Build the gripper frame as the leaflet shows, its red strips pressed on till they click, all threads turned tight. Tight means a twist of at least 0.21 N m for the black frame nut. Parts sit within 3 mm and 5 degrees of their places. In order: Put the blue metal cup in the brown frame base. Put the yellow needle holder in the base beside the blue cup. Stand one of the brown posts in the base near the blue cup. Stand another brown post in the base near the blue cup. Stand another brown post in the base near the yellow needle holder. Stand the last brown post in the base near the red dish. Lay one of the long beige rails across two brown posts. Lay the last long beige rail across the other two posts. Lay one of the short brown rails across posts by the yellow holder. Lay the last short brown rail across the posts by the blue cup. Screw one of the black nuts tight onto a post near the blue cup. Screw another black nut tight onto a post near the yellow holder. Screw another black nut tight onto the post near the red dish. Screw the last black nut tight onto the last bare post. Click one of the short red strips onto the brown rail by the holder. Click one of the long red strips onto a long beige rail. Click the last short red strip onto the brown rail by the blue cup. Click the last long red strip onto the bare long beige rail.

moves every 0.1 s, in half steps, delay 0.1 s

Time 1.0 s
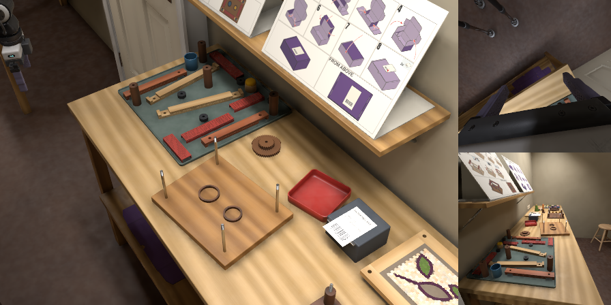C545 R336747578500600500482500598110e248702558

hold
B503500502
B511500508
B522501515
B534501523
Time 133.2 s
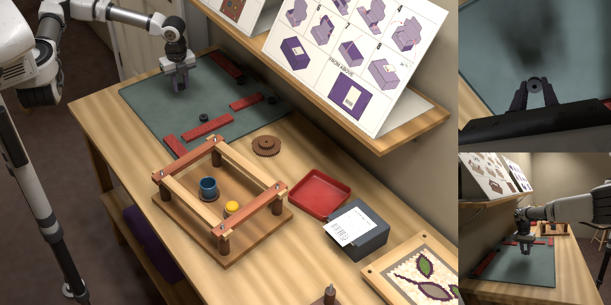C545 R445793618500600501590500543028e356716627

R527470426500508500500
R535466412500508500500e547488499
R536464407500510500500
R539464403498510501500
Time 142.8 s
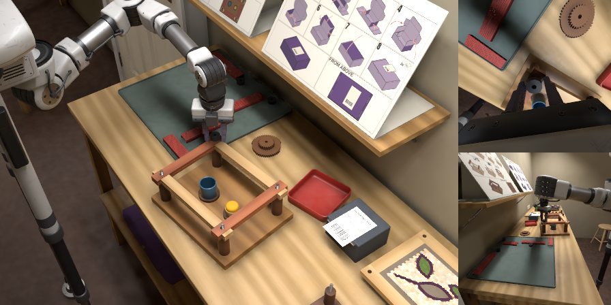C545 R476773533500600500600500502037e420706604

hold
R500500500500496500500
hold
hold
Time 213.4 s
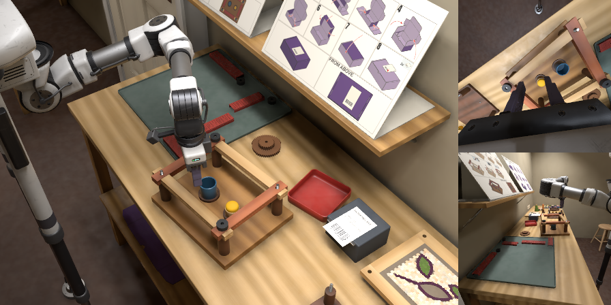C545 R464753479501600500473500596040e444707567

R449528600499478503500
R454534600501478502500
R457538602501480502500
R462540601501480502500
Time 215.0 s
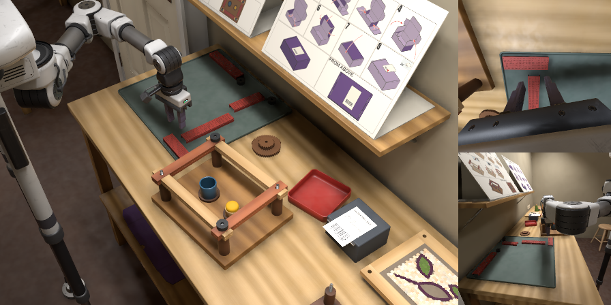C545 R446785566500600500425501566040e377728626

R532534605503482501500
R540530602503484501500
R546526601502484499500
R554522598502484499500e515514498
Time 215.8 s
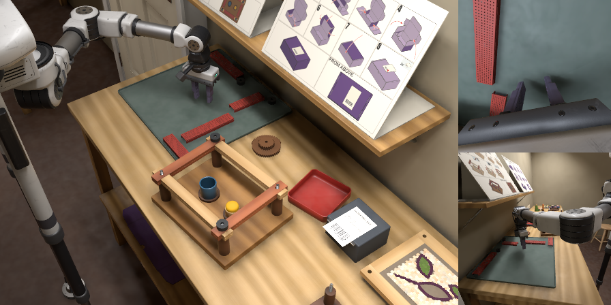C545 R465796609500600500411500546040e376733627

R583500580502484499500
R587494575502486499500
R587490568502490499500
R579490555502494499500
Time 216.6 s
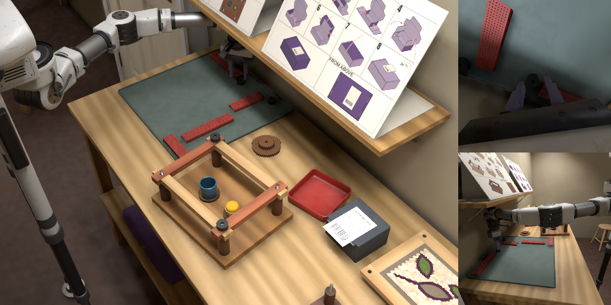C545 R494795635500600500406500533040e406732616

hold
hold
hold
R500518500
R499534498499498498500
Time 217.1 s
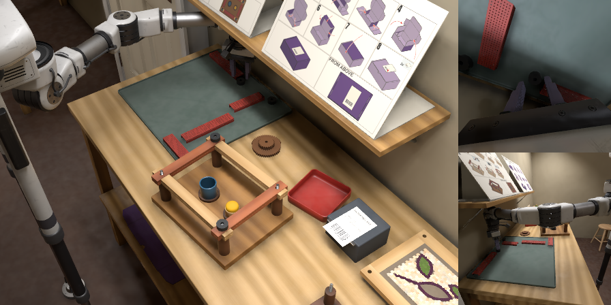C545 R495795635500600501406500533040e406732616

R499538498
R500530500
R500516500
hold
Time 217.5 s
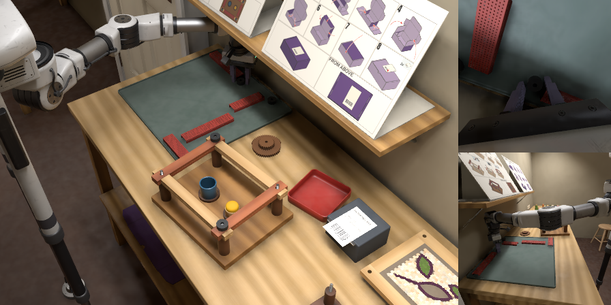C545 R495802635501600500405501533040e406735616

hold
R500500500500500500476
hold
hold
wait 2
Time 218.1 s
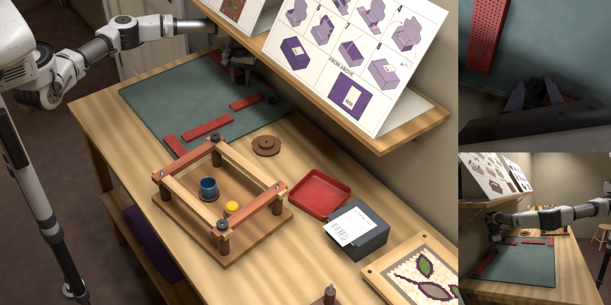C545 R495803635501600500405501533034e406736615

hold
R500496500
R500480500
R500464500
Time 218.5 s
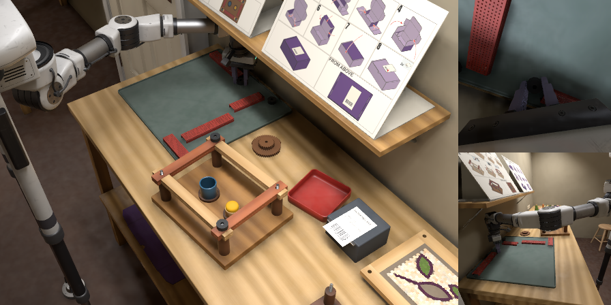C545 R495802635501600500405501533028e406736615

R500458500
R500464500
R500480500
hold
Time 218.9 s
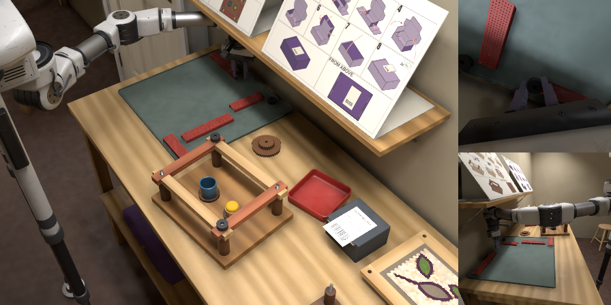C545 R495794635501600500405501533028e406732616

hold
R493498488500498500500
R481498474500494500500
R461504453500484500500
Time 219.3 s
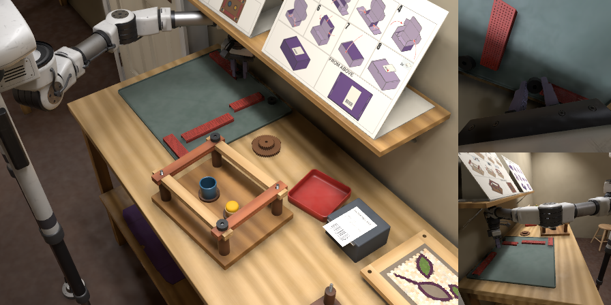C545 R494794633501600500405501532028e405731617

R444512433500474500500
R434514416498468501500e430516527
R431512409498466501500
R432508406498464501500
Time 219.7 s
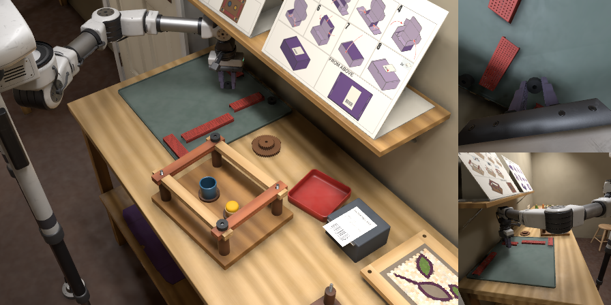C545 R482796619501600501401501513028e393732622

R433506403498462501500
R440498403498462501500
R448492405498462501500
R461484411498460501500
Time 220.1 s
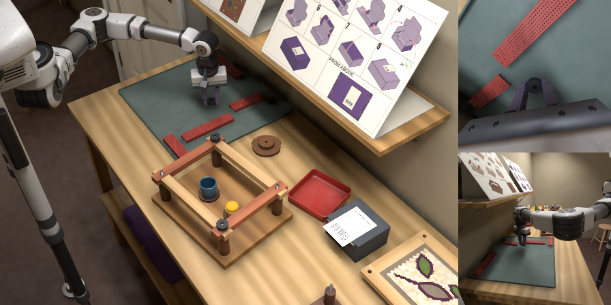C545 R469796599501600501401501487028e382734625

R471478416498458501500e506500499
R485470420498460501500e518502496
R498464421498460501500e531496493
R510458425498460501500
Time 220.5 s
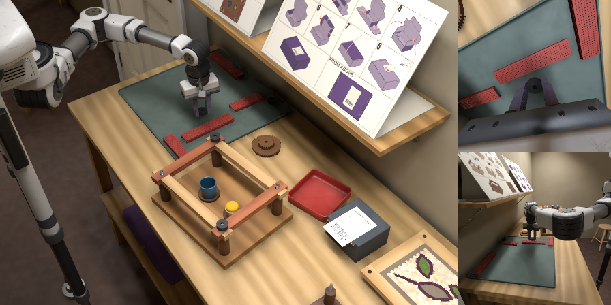C545 R464791582500600501409501459028e383734625

R522454425500460500500
R533450425500460500500
R546446422500460500500
R554444420500462500500
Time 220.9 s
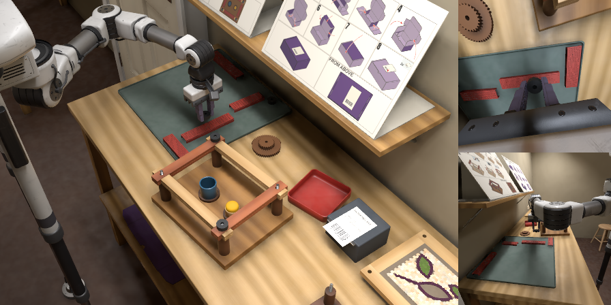C545 R469781566500600501425500434028e394730621

R557446417500462500500
R560448418500464500500
R564452418500468500500
R565454415499470498500
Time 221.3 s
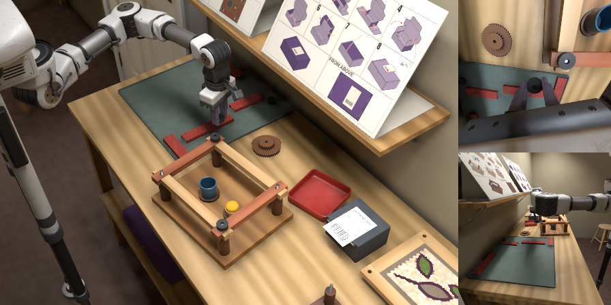C545 R481770549499600501445500417028e413722612

R564458413499470498500
R564462413499472498500
R564468410500474500500
R562472407500474500500
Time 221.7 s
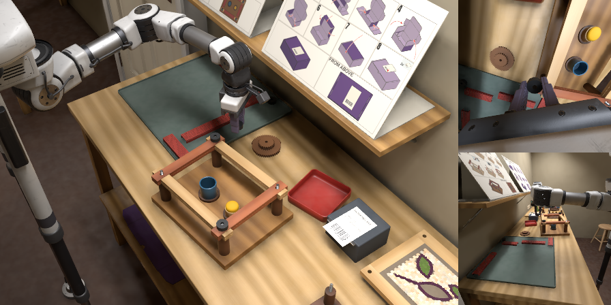C545 R494761530499600500463500407028e429716596

R561476405501474497500
R560482404501476497500e554492398
R558490400499476498500
R554500398500478500500
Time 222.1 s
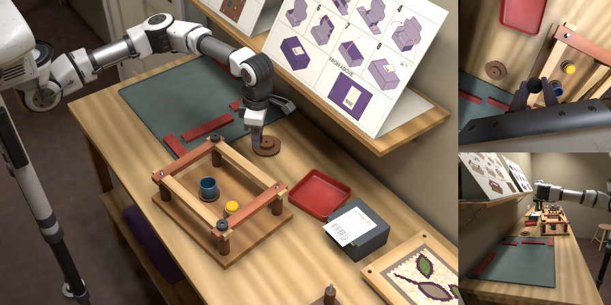C545 R506757509499600500481500402028e442712576

R551510400502482499500
R542528413501490497500
R532544431501496497500
R520550460
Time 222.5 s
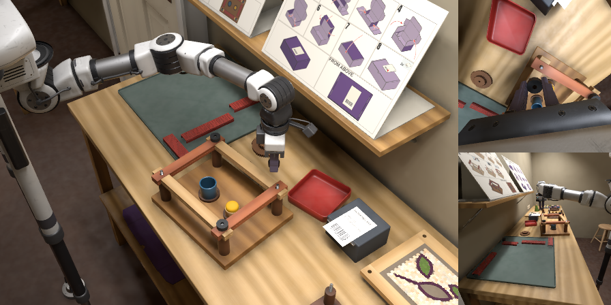C545 R515760490499600500492500400028e449713552

R508546486
R502530499
hold
hold
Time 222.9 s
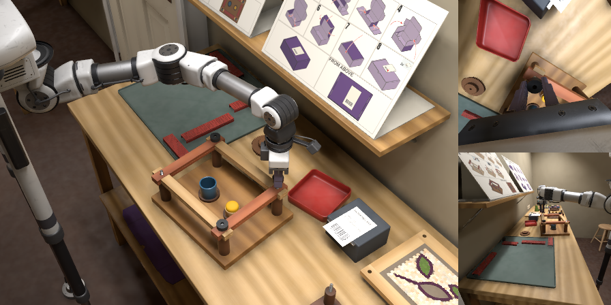C545 R517768486500600500492500400028e451717547

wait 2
R500508500
R500516500
R500518500
R500516500
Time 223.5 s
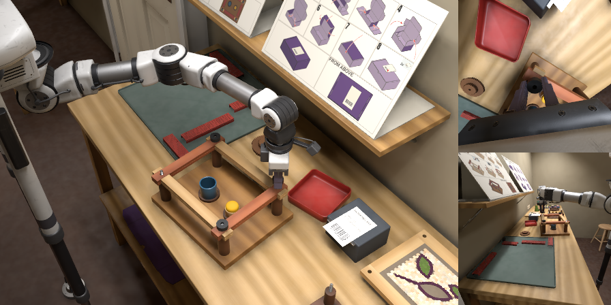C545 R517769486500600500492500400028e451718547

R500516500
R500514500500508500500
R500508500500546500500
R500504500500586500500
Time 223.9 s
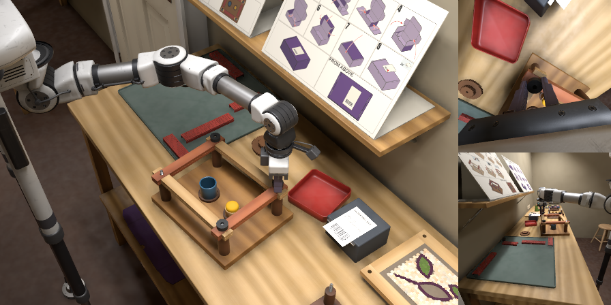C545 R517772486500600500490500400028e451720547

R500504500500608500500
R500504500498614501500
R500504500500616500500
R500504500501616502500
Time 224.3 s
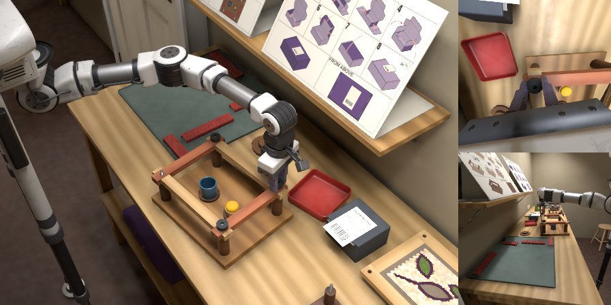C545 R517772486500600500429500430028e451720548

R500504500501616502500
R500504500500614500500
R500504500500614500500
R501504502500616500500
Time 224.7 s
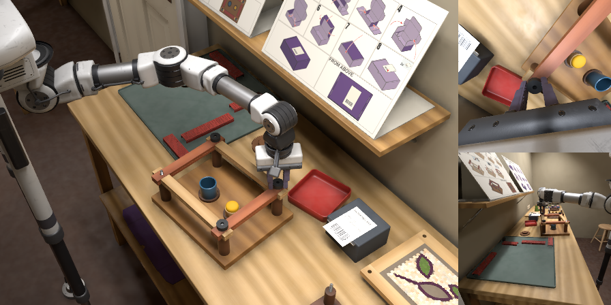C545 R517772486500600500400500504027e451720548

R501504502500616500500
R501504502501614502500
R503504501501614502500
R503504501500616500500
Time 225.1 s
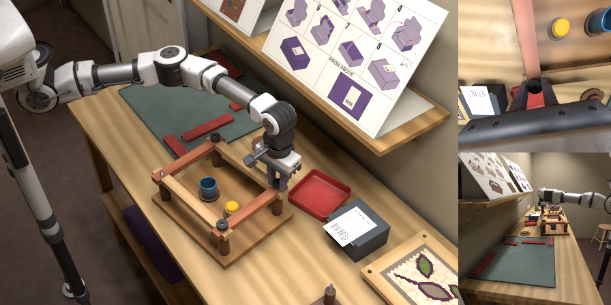C545 R517772486500600500435500576027e451720548

R503504501500616500500
R503504501501614502500
R503502501500614500500
R502502499500608500500
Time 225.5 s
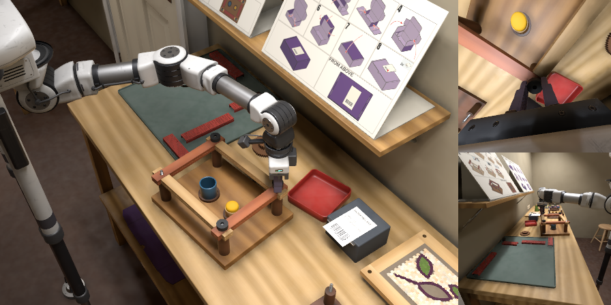C545 R517772486500600500511500599027e451720548

R502502499502570499500
R503502498502528499500
hold
hold
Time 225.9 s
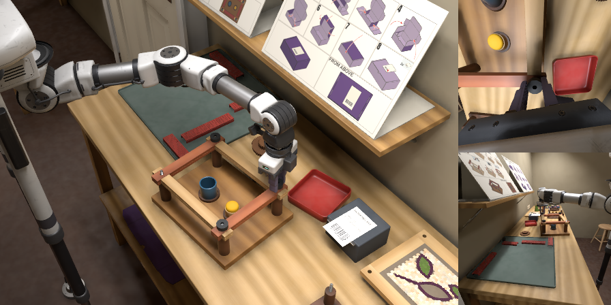C545 R517773486500600500558500581027e451720548

R502502499500500500510
hold
hold
hold
R502502499502492499500
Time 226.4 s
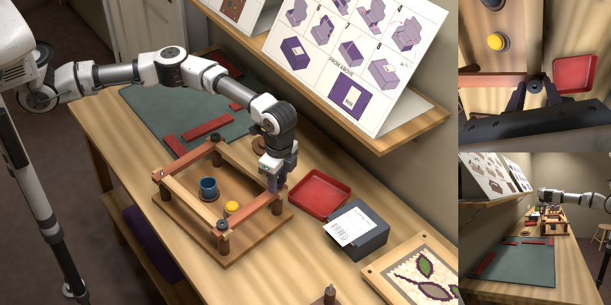C545 R517773486500600500559500581037e451720548

R500500500502454499500e501504497
R500500500500412500500
R500500500500390500500
R500500500500384500500
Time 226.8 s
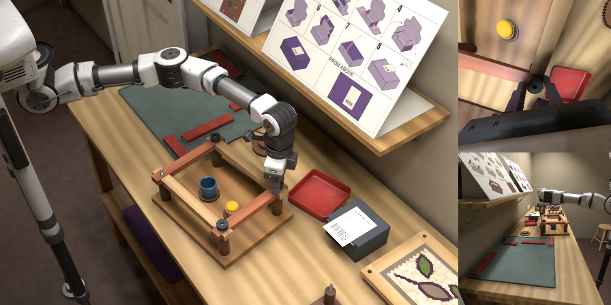C545 R517773486500600500520500598037e451721548

R500500500500384500500
R500500500499384498500
R500500500499384498500
R500500500500384500500
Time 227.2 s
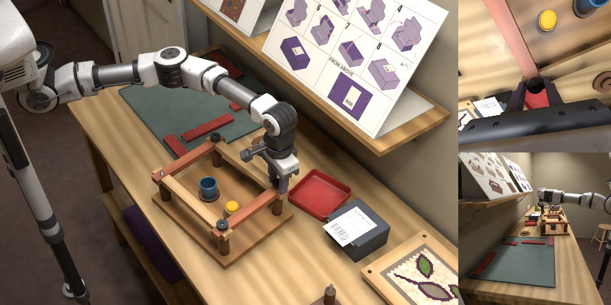C545 R517773486501600500441500581037e451721547

R500500500500384500500
R500500500500384500500e500506500
R500500500500384500500
R500500500500386500500
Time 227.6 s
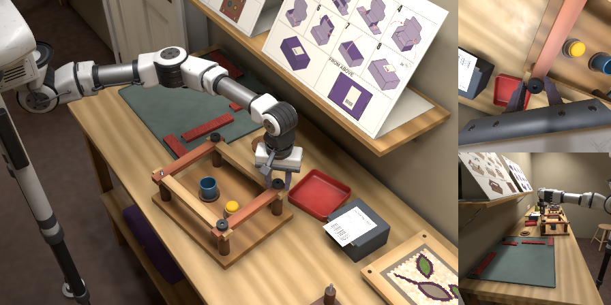C545 R517773486500600500401500510037e451721547

R500500500499386498500
R500500500499384498500
R500500500500384500500
R500500500500384500500
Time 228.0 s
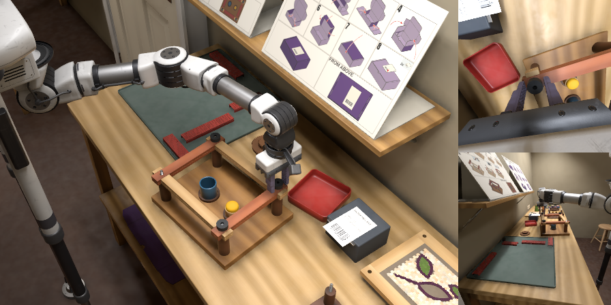C545 R517773486500600500425500433037e451721548

R500500500500384500500
R498500501500384500500
R500500500500384500500
R500500500500384500500
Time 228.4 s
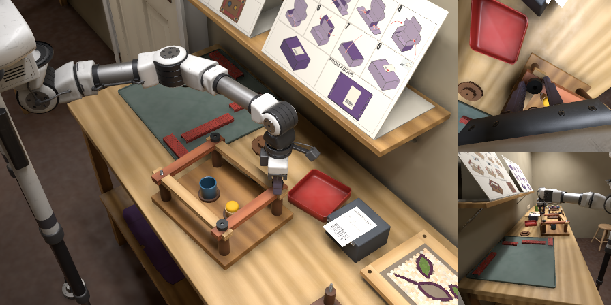C545 R517773486500600500499500400037e451720548

R500500500500384500500
R500500500502384499500
R500500500502384499500
R501500497499384498500
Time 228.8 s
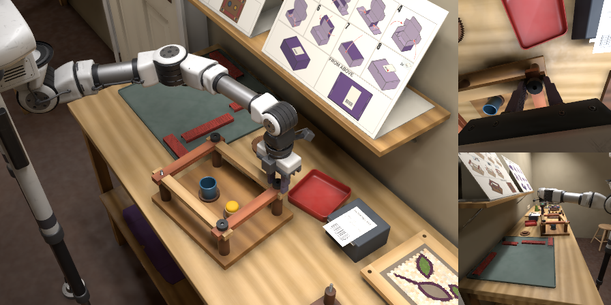C545 R517773486500600500574500433037e451719548

R500500500499384498500e501502502
R500500500500386500500
R500500500500386500500
R500500500500392500500
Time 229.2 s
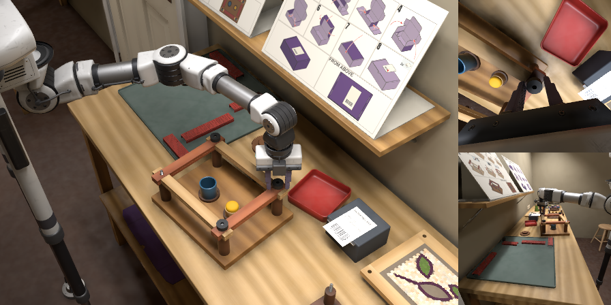C545 R517773486501600500600499509037e451719548

R498500501500430500500
R500500500500472500500
hold
R500500500
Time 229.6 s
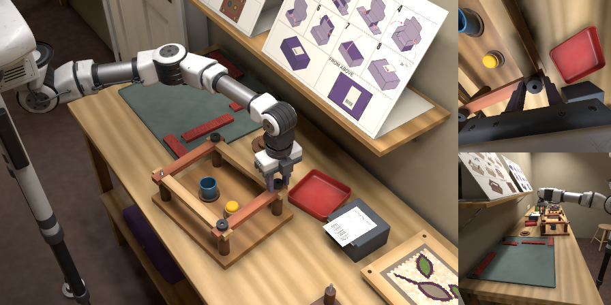C545 R517773486501600500587499549037e450719548

R500500500500500500479
hold
R500500500
hold
hold
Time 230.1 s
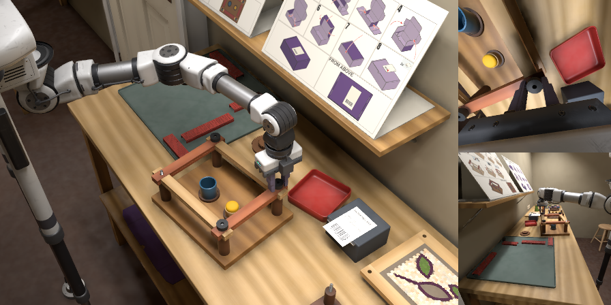C545 R517773486501600500587499549029e451719548

hold
R500500500500508500500
R500500500500548500500
R500500500500590500500
R500500500500612500500
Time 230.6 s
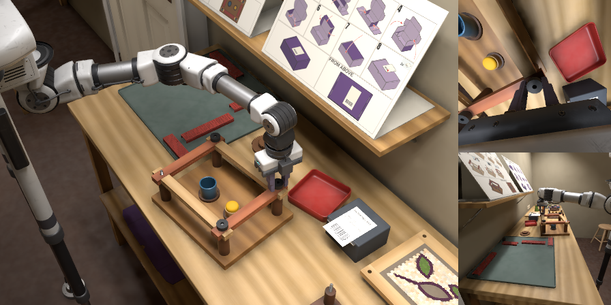C545 R517773486501600500593499537029e451719548

R500500500501614502500
R501500502501616502500
R501500502501616502500
R501500502501616502500
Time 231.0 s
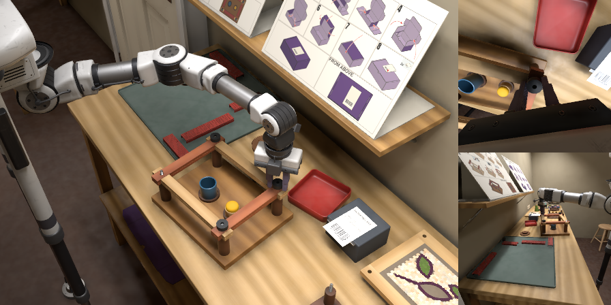C545 R517773486501600500591499458029e451719548

R501500502501616502500
R503500501501616502500
R503500501501616502500
R502500499500616500500
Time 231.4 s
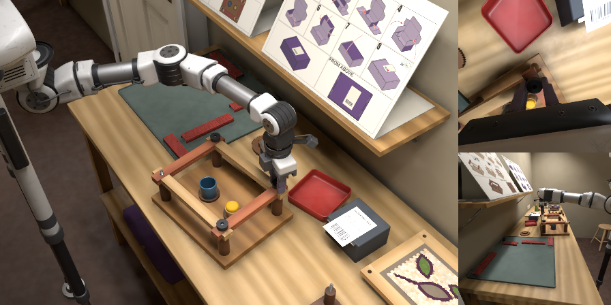C545 R517773486500600499529499404029e451720548

R502500499500616500500
R502500499500616500500
R502500499500616500500
R502500499500616500500
